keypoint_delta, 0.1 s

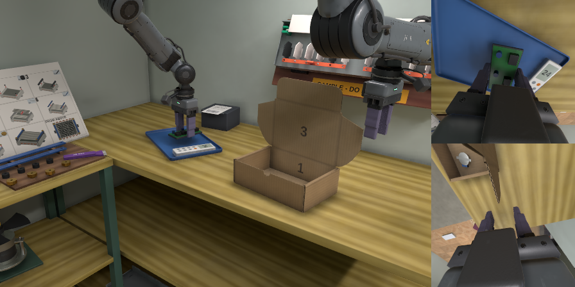R 387 316 929, -5 100 0, 72 3 69, 45. L -108 464 1367, 0 100 0, 63 0 -77, 55. Base. Camera 512, 0 35 94, 100 0 0

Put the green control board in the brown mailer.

R500500499 L520469476494499508505499493
